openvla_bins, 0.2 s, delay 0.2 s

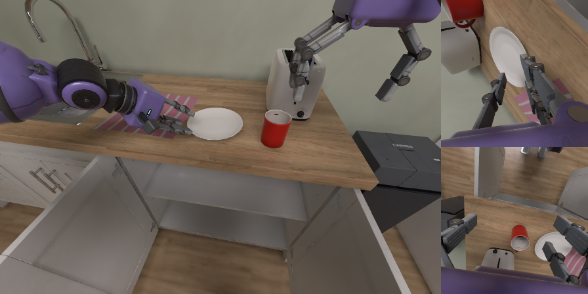R 200 -89 297, 0 73 68, -99 -12 12, 128. L -109 -84 514, 56 11 82, -52 82 24, 35. Camera 1283, 0 -73 -68

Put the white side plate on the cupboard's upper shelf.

128 128 128 128 128 128 255 128 128 128 128 128 127 69
